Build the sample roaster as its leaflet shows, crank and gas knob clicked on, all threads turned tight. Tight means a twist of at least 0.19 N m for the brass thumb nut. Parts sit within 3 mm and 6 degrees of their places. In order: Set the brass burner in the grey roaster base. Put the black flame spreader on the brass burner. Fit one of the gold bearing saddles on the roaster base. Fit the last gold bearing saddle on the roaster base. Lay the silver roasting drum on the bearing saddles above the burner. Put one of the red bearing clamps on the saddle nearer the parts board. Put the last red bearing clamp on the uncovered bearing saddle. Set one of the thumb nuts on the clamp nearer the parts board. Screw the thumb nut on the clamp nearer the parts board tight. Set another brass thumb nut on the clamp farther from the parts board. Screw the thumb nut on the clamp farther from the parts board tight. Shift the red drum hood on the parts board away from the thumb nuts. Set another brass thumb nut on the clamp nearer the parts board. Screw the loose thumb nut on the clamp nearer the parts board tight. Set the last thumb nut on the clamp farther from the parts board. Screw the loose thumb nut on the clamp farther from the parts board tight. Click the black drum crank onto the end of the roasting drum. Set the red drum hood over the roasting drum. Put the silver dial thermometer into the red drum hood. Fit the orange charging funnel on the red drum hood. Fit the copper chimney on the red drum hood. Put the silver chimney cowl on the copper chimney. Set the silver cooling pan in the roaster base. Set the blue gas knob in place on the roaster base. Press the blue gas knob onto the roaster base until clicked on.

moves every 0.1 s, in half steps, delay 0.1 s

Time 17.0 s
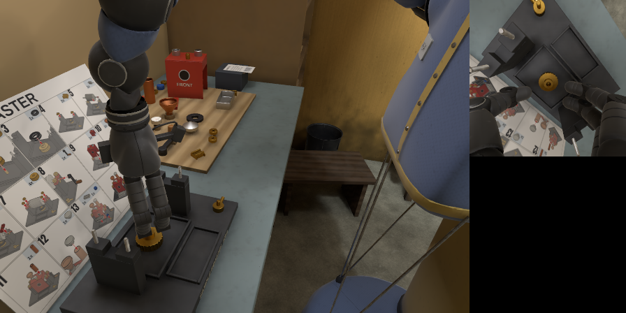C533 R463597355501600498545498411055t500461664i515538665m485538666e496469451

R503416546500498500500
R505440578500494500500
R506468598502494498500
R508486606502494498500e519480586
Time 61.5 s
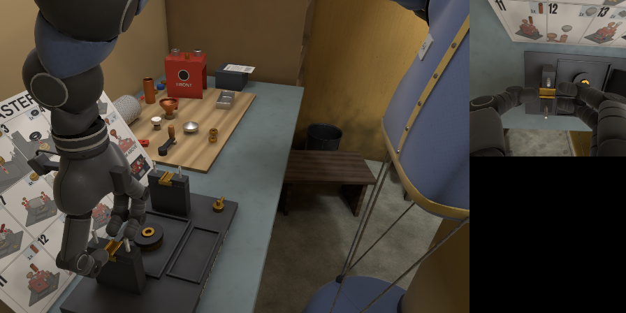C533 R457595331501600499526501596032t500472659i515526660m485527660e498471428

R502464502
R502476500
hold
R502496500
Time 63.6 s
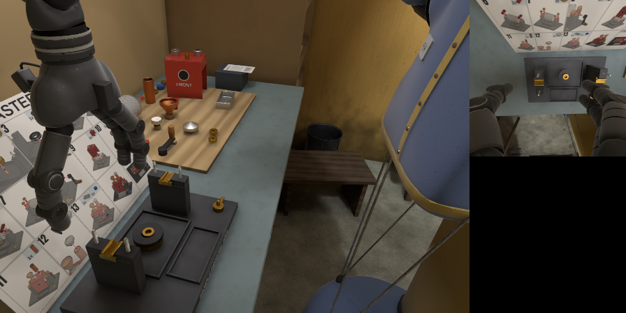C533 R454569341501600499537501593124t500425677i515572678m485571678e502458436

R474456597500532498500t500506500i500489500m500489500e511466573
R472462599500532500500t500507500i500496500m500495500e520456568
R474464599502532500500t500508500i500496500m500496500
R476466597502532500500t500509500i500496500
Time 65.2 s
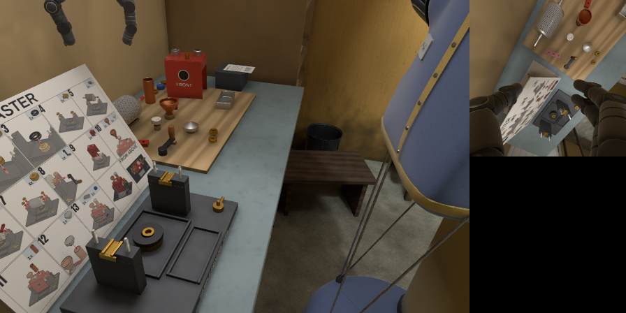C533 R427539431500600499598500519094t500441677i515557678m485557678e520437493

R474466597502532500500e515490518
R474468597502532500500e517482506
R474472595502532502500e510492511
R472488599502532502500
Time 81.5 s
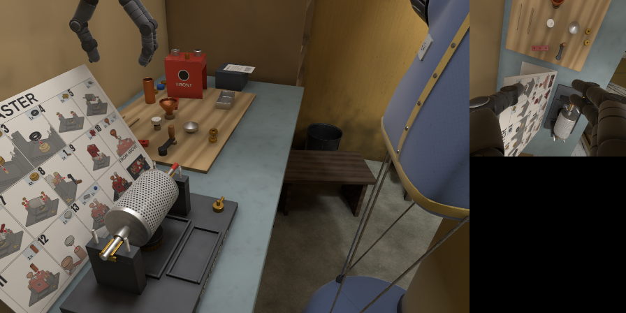C533 R439547425501600499600499497087t500444676i515554678m485554678e520439497

R471508591502490500500
R475544576500492500500e494524531
R482576555500494500500
R490594530
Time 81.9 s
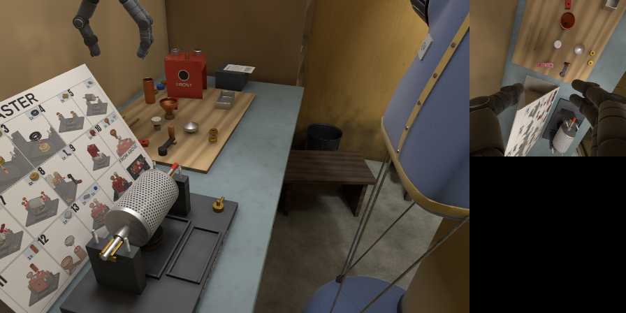C533 R433553441502600499600498503087t500444676i515554678m485554678e521441504

R498600510
R502604500502500502500
R504606497e467560507
R504604497e468560505
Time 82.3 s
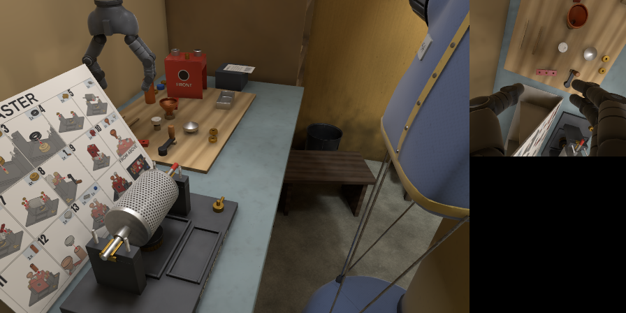C533 R432579444502600500600498504087t500444676i515554678m485554678e513455508

R502600498e468564505
R502590498e472560504
R502578498e476552502
R504560497
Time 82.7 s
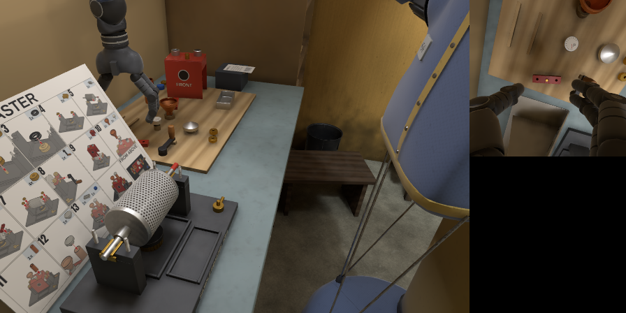C533 R432600444502600500600498503087t500444676i515554678m485554678e508467509

R504544497
R504532497
R502524498
R502512498
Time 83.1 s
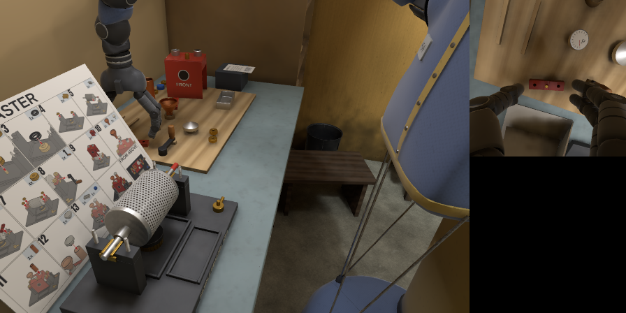C533 R432608444502600500600498503087t500444676i515554678m485554678e505472509

hold
hold
hold
hold
hold
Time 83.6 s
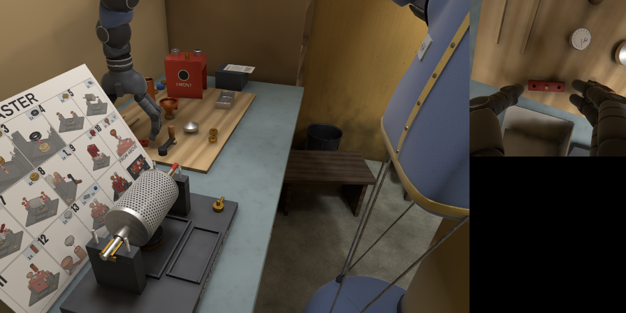C533 R432609444501600500600499503087t500444676i515554678m485554678e505473509

hold
R499508494
R497518492
R497520494
R500516498
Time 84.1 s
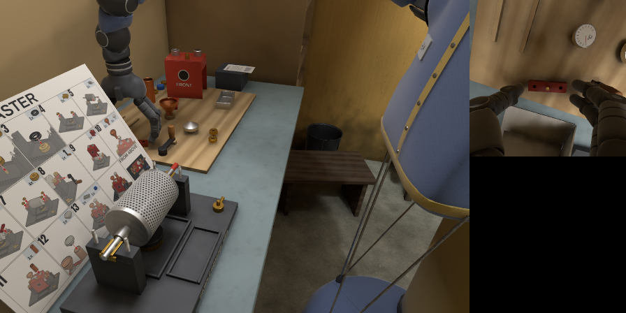C533 R432612443502600500600498503087t500444676i515554678m485554678e504474508

R502510500
R502506500
R502502498
hold
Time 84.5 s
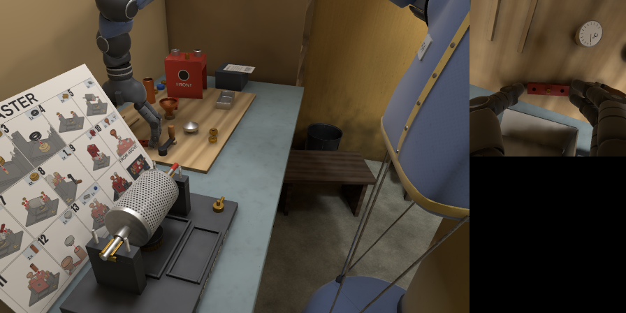C533 R432614444502600500600498503087t500444676i515554678m485554678e504476508

hold
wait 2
Rt500505500i500495500m500495500
hold
Rt500505500i500495500m500495500
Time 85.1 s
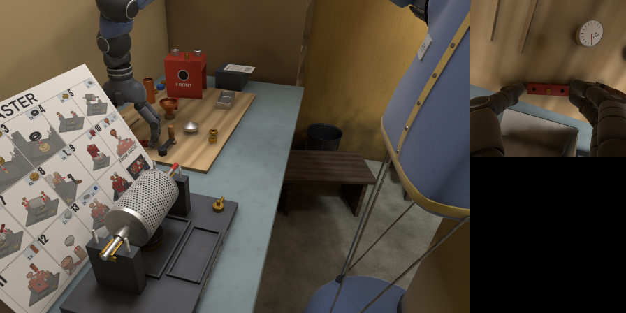C533 R432614443501600500600499503083t500446676i515552678m485552678e504476508

Rt500505500i500495500m500495500
Rt500505500i500495500m500495500
Rt500501500i500499500m500495500
Rt500503500i500499500m500499500
Rt500506500i500496500m500497500
Rt500509499i500494499m500495499
hold
Rt500509499i500493499m500493499
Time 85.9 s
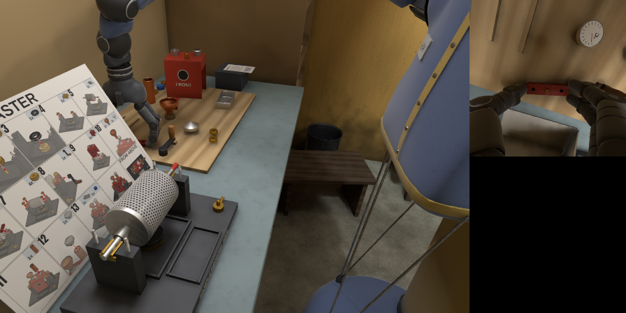C533 R432614443501600500600499503075t500450676i515547678m485547678e504476508

R502496498
R502492498
R502486498
R502482498
R502486498
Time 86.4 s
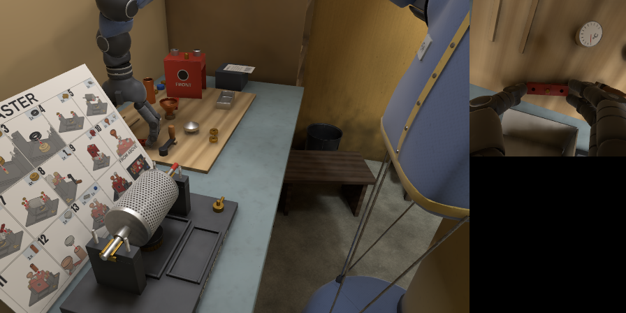C533 R432613444501600500600499503074t500450676i515547678m485547678e504475508

hold
hold
hold
hold
R502470498e503486495
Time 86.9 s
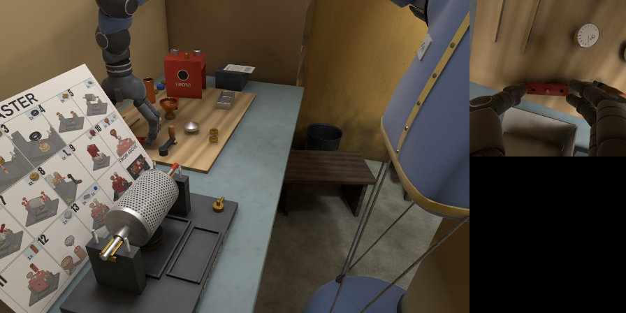C533 R432612443501600500600499503074t500450676i515547678m485547678e504475508

R502442498e512466496
R502422498
R502416498
R502404498
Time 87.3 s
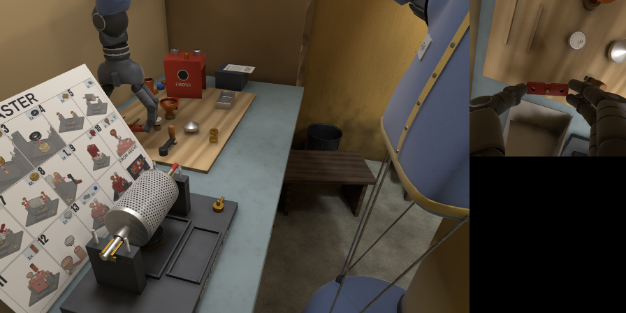C533 R432600443501600500600499503074t500450676i515547678m485547678e507468508

R500394498
R502388498e527440488
R501388496e528440484
R505388491e526446482
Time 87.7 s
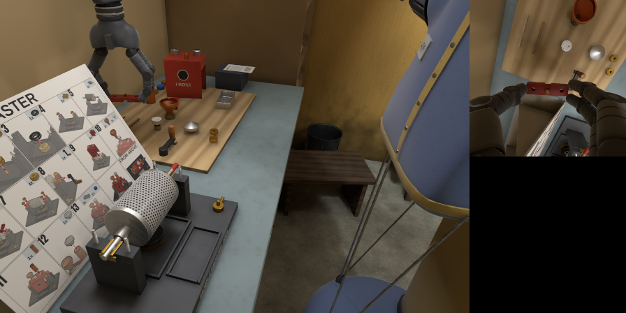C533 R432574443501600500600499504074t500450676i515547678m485547678e515453507

R508392485e523450480
R519404465500504500500e519454475
R532422443500508500500
R543456423502510500500
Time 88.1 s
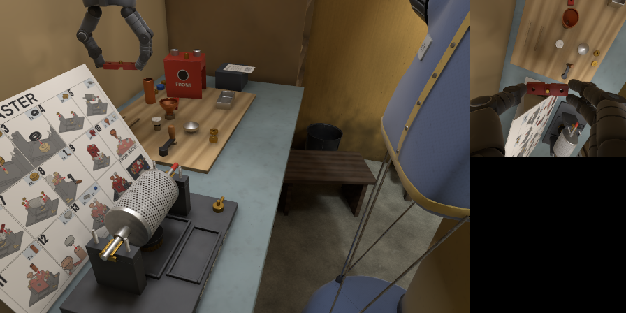C533 R435556438501600500600499502074t500450676i515547678m485547678e519444505

R549490410502512498500
R553518405500512498500
R551530408500512500500e476520473
R552536412500512500500e473522470
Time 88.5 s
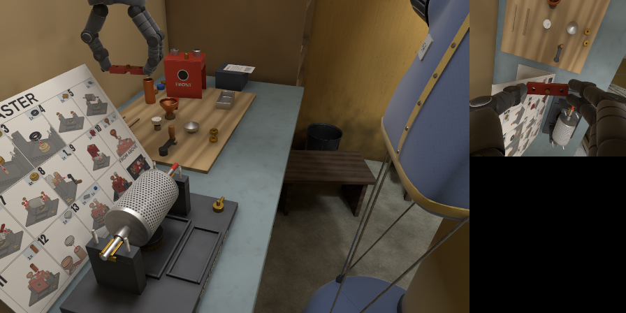C533 R445555419501600500600499493074t500450676i515547678m485547678e518442499

R551538410498510500500e471526466
R551538410498510500500e470528464
R551538410500512500500e468530458
R552540412500512498500e467530454
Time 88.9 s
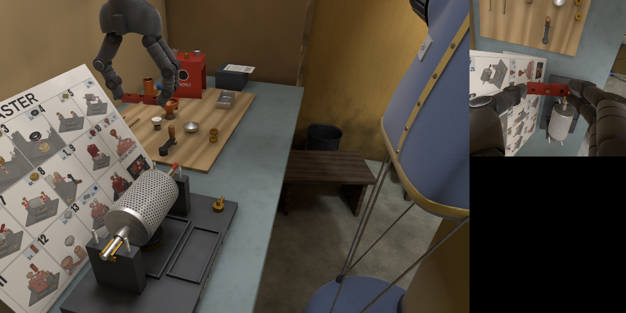C533 R457565398501600500599499483074t500450676i515547678m485547678e511447488

R550540412498510498500
R545538423498510500500
R535534436500508500500
R529532451500506500500
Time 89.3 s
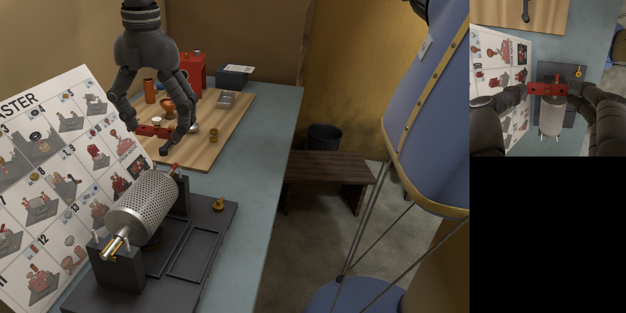C533 R466573383501600500597499476074t500450676i515547678m485547678e506452480

R521528465
R512526482498502500500
R505524493
R502512498
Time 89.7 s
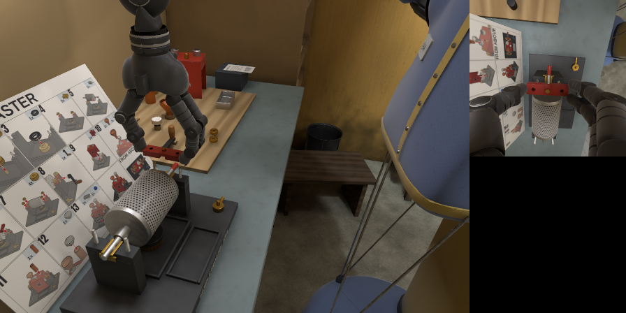C533 R469580377501600500596499473074t500450676i515547678m485547678e502457475

R502502498
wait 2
R502500498
R504504497
R505506495
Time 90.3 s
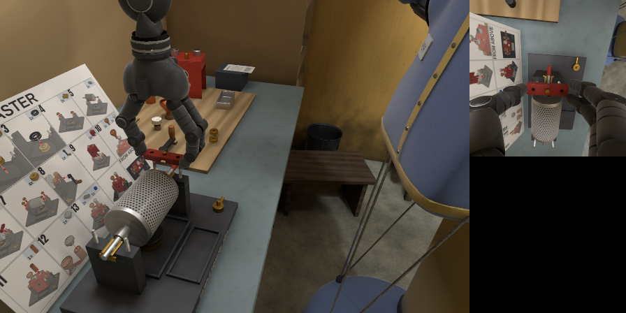C533 R469581377501600499596499474074t500450676i515547678m485547678e502458475

R503506495
R504506497502500500500e499502492
R504506497e499502492
R502506498e495506497
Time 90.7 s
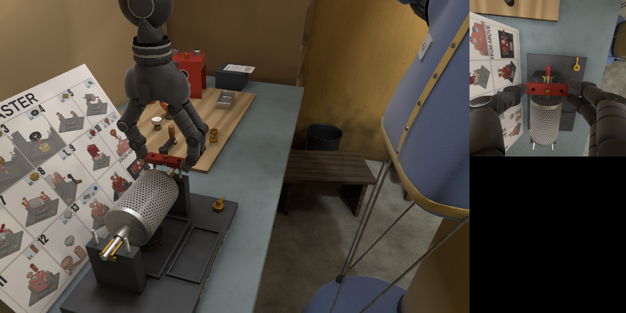C533 R470583377501600500596499474074t500450676i515547678m485547678e501459474

R502506498e496506499
R502508498
R502508498
R502508498
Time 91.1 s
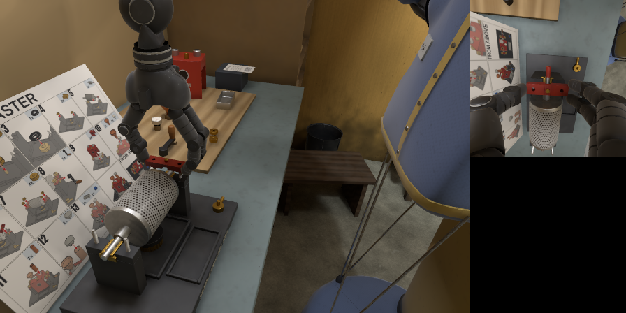C533 R470585376501600500596499474074t500450676i515547678m485547678e501460473

R502508498
R502508498
R502506498
R502506498
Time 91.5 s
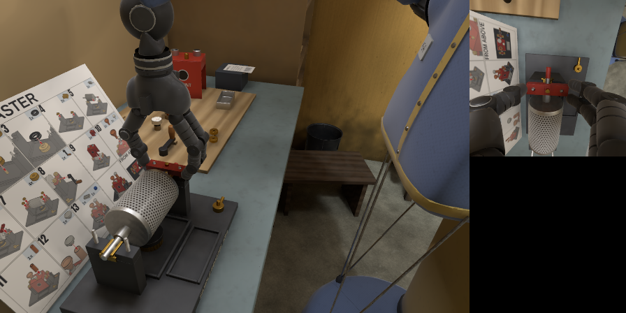C533 R470587376501600500596499474074t500450676i515547678m485547678e500461473

R502508498
R502508498
R502508498
R502504498
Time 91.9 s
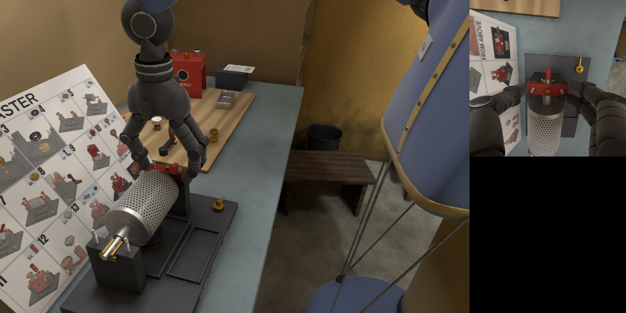C533 R470590376501600500596499474074t500450676i515547678m485547678e499463473

hold
R502500498
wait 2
Rt500504500i500497500m500497500
Rt500501500i500499500m500499500
Rt500499500i500502500m500502500
Rt500497500i500503500m500503500
Rt500496500i500504500m500504500
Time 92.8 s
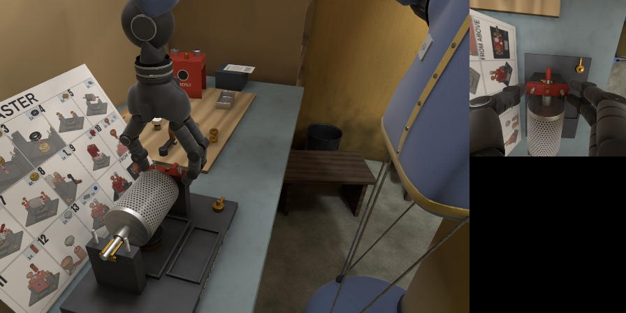C533 R470590376501600500596499474077t500449676i515548678m485548678e499463473

Rt500495500i500505500m500506500
Rt500497500
Rm500503500
hold
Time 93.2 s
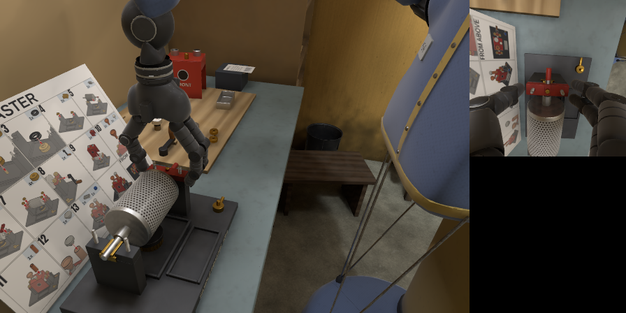C533 R470591376501600500596499474086t500444676i515553678m485554678e499463473

hold
R502494498
R502484498
R502472500
R502464500
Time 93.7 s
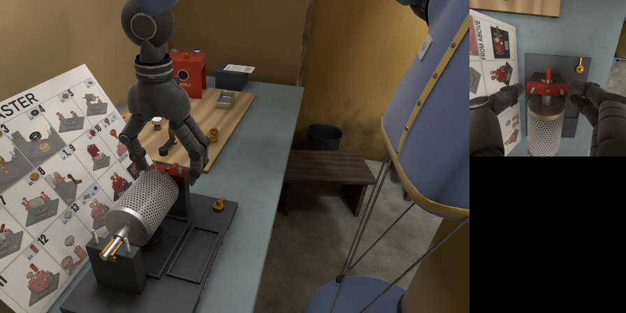C533 R470589376501600500596499474087t500444676i515554678m485554678e499463473

R502468498
R501482496
hold
hold
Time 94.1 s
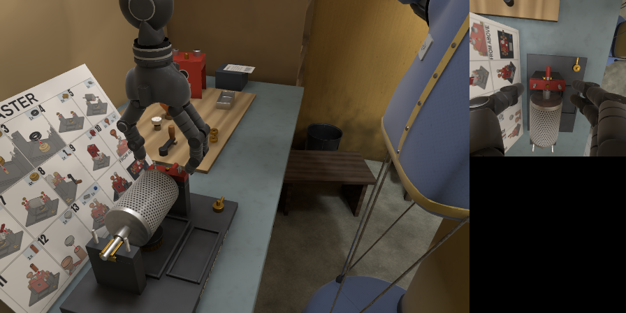C533 R470583376501600500596499474087t500444676i515554678m485554678e501459474

hold
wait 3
R502500498
hold
hold
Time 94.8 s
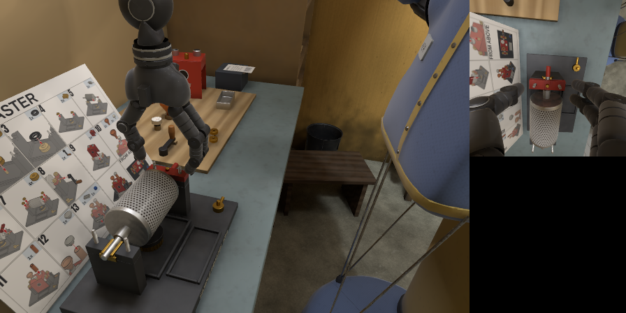C533 R470584376501600500596499474087t500444676i515554678m485554678e501460474

hold
R501480508500506500500t500509500i500491500m500491500
R499466522500514500500t500512500i500488500m500488500
R494470553500532500500t500512500i500488500m500488500e514492555
R490486584500550500500t500512500i500488500m500488500e514506579
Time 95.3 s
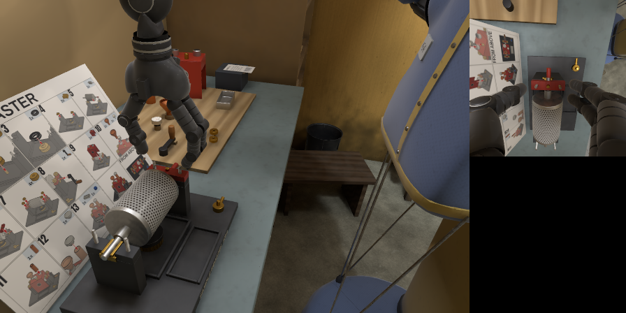C533 R469580380501600500594499466069t500453676i515545678m485545678e503458480

R487496601500558500500t500512500i500488500m500488500e516514593
R487504603500560500500t500512500i500488500m500488500
R486506599502560500500t500501500i500499500m500499500
R486506597502560500500t500511497i500491498m500491498
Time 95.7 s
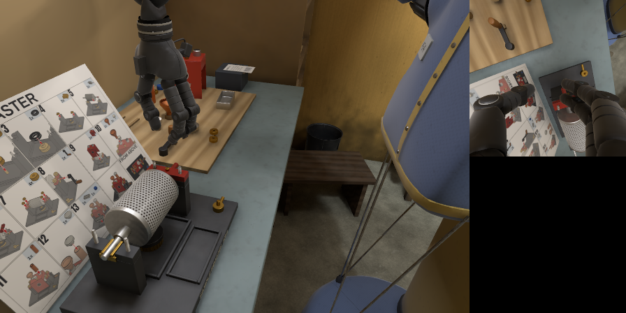C533 R466579399501600498575498434044t500466677i515533678m485533678e506460496

R488506597502558502500t500504500i500497500m500497500e531500572
R488506599502558502500i500496500m500496500e540480563
R488502599502560500500t500507499i500494499m500494499e536494565
R486504599502560500500t500523492i500482495m500482495e531518572
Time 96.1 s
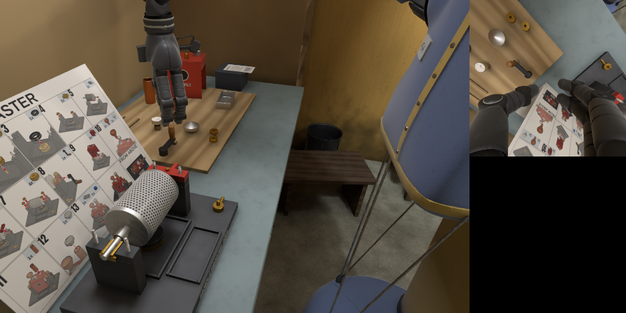C533 R463581421500600499538499408034t500472676i515528678m485528678e513460513

R485506601502560500500t500503499i500498500m500498500e531526574
R487506601502558500500t500491503i500506502m500505502e530526568
R486506597502558502500e532524568
R488506597502560502500e534526564
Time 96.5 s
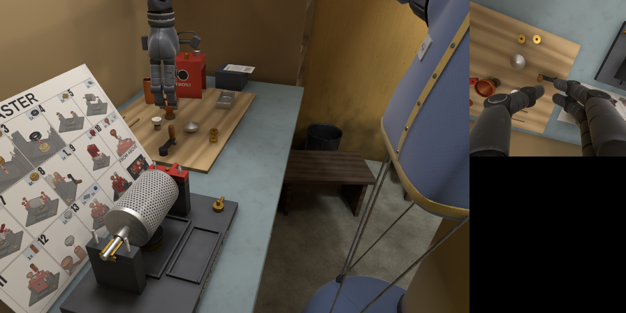C533 R460583444501600499494499400020t500479674i515522677m485522677e520464529

R488506599502560500500e535520558
R486506599502558500500e539496543
R486504597502558500500e538494539
R486502599502560502500e537510545
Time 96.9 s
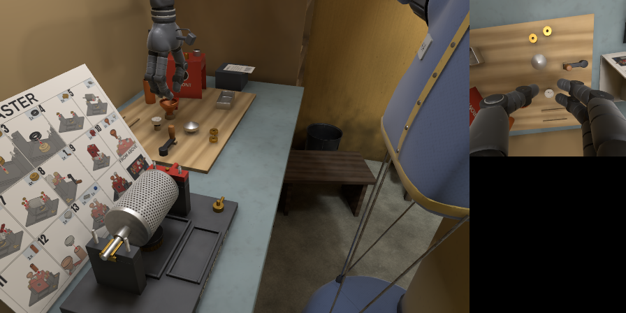C533 R456585466500600499451499413031t500473677i515526678m485526678e529467541

R486504599502560502500e533522548
R486506599502560500500e529528544
R486506599502558500500e528528542
R486508597502558502500e528528538
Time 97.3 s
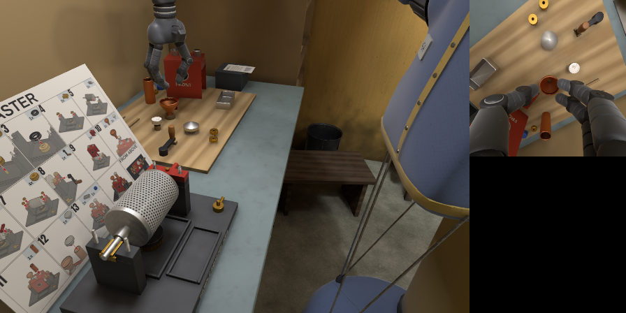C533 R453586488500600499417500444031t500472677i515526678m485526678e537470551

R489522591502556502500e521534533
R490540580502548500500e512542529
R492556558502534500500e501544520
R496562531502520500500e494542513
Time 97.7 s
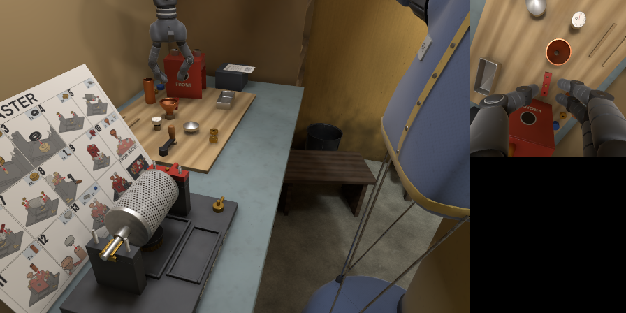C533 R450593511500600499401500485031t500472677i515526678m485526678e542478560

R499556510502508502500e491536507
R502544500e490526501
R504532497e492524501
R502522498e494522503
